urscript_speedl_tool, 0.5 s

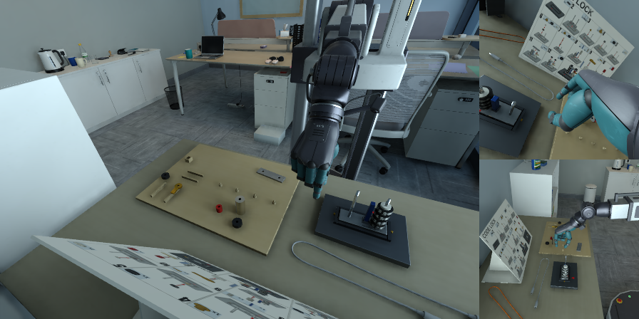R 151 324 335, 8 99 -6, -54 -1 -84, 14, tips 15 24 122, 15 71 123, 7 36 87, -8 32 78, -18 32 70. Base. Camera 443, -3 59 81, 100 6 0

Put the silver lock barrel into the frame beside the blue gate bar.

speedl(in_tool([-0.253, 0.104, 0.018, -0.01, -0.02, 0.24]), a=5)
rq_move(217)
set_thumb([0.000, 0.000, 0.000])
set_index([0.000, 0.000, 0.000])
set_middle([0.000, 0.000, 0.000])
set_ring([0.000, 0.000, 0.000])
set_little([0.000, 0.000, 0.000])
set_base([0.000, 0.000, 0.000])
